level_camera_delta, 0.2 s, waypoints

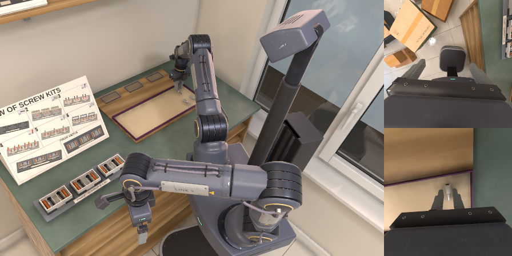R 68 1094 1378, 0 100 0, 77 0 64, 21. L -46 816 428, 0 100 0, -35 0 94, 110. Base. Camera 1135, 9 71 70, 99 -13 0

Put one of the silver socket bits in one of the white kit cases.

R500512500501501501500 L500500499500500500500 B500500501
